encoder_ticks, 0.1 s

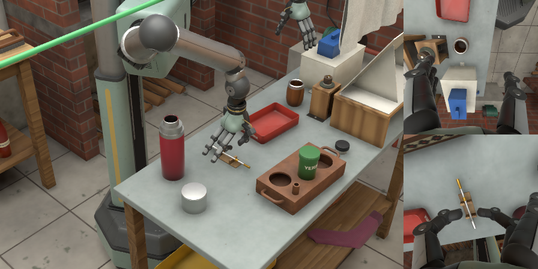R joints -34 134 24 128 -54 16 -76, 418 -313 88, -1 0 -100, -62 -78 0, 24, tips 0 -23 128, 23 102 129, 0 19 130, -23 102 129. L joints 133 29 -115 98 -83 36 123, 525 169 262, 0 -1 -100, -87 50 -1, 126, tips 0 76 145, 23 -74 147, 0 -74 147, -23 -74 147. Torso joints 624. Base. Camera 696 -1677 1171, -22 77 -60, 96 27 0
1660,3567,2317,3509,1438,2233,1185,24,0,-23,128,23,102,129,0,19,130,-23,102,129,3562,2378,739,3161,1107,2459,3449,126,0,76,145,23,-74,147,0,-74,147,-23,-74,147,624,0,0,2048

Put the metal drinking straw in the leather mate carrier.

1635,3577,2335,3546,1450,2201,1158,23,0,-22,128,23,102,130,0,17,130,-23,102,130,3562,2378,739,3160,1107,2459,3449,126,0,76,145,23,-74,147,0,-74,147,-23,-74,147,624,0,0,2048
